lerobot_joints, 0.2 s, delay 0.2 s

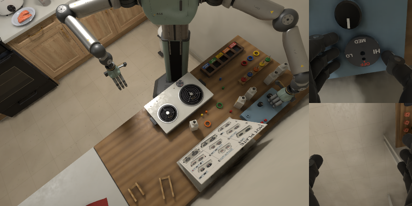R joints 94 71 -110 125 -75 -9 104, 388 -342 183, 0 0 -100, 78 62 0, 115, tips 0 -67 145, 23 66 147, 0 66 147, -23 66 147. L joints 76 68 -121 51 -51 21 21, 417 701 57, 0 1 -100, -49 87 0, 62, tips 0 41 145, 23 -39 146, 0 -39 146, -23 -39 146. Torso joints 916. Base. Camera 964 122 1204, -38 -17 -91, -13 98 -13
{"right_j1.pos": 93.6, "right_j2.pos": 70.6, "right_j3.pos": -110.3, "right_j4.pos": 124.8, "right_j5.pos": -75.2, "right_j6.pos": -8.6, "right_j7.pos": 104.2, "right_grip.pos": 91, "right_thumb_x.pos": 0.0, "right_thumb_y.pos": -66.7, "right_thumb_z.pos": 144.8, "right_index_x.pos": 23.0, "right_index_y.pos": 65.5, "right_index_z.pos": 146.7, "right_middle_x.pos": 0.0, "right_middle_y.pos": 65.7, "right_middle_z.pos": 146.7, "right_ring_x.pos": -23.0, "right_ring_y.pos": 65.5, "right_ring_z.pos": 146.9, "left_j1.pos": 76.0, "left_j2.pos": 67.9, "left_j3.pos": -120.7, "left_j4.pos": 50.5, "left_j5.pos": -50.6, "left_j6.pos": 21.3, "left_j7.pos": 21.4, "left_grip.pos": 49, "left_thumb_x.pos": 0.0, "left_thumb_y.pos": 40.6, "left_thumb_z.pos": 145.0, "left_index_x.pos": 23.0, "left_index_y.pos": -39.1, "left_index_z.pos": 146.1, "left_middle_x.pos": 0.0, "left_middle_y.pos": -39.0, "left_middle_z.pos": 146.2, "left_ring_x.pos": -23.0, "left_ring_y.pos": -38.6, "left_ring_z.pos": 146.2, "t1.pos": 915.6, "forward.pos": 0.0, "left.pos": 0.0, "turn_left.pos": 0.0}

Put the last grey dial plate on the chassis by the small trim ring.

{"right_j1.pos": 93.7, "right_j2.pos": 70.5, "right_j3.pos": -110.2, "right_j4.pos": 124.9, "right_j5.pos": -75.3, "right_j6.pos": -8.6, "right_j7.pos": 104.4, "right_grip.pos": 91, "right_thumb_x.pos": 0.0, "right_thumb_y.pos": -66.8, "right_thumb_z.pos": 144.7, "right_index_x.pos": 23.0, "right_index_y.pos": 64.9, "right_index_z.pos": 146.6, "right_middle_x.pos": 0.0, "right_middle_y.pos": 66.3, "right_middle_z.pos": 146.9, "right_ring_x.pos": -23.0, "right_ring_y.pos": 64.6, "right_ring_z.pos": 146.8, "left_j1.pos": 75.7, "left_j2.pos": 67.6, "left_j3.pos": -120.8, "left_j4.pos": 50.4, "left_j5.pos": -50.4, "left_j6.pos": 20.9, "left_j7.pos": 21.7, "left_grip.pos": 30, "left_thumb_x.pos": 0.0, "left_thumb_y.pos": 32.7, "left_thumb_z.pos": 145.0, "left_index_x.pos": 23.0, "left_index_y.pos": -32.9, "left_index_z.pos": 146.1, "left_middle_x.pos": 0.0, "left_middle_y.pos": -31.8, "left_middle_z.pos": 146.2, "left_ring_x.pos": -23.0, "left_ring_y.pos": -31.2, "left_ring_z.pos": 146.3, "t1.pos": 915.4, "forward.pos": 0.1, "left.pos": -0.1, "turn_left.pos": 0.0}
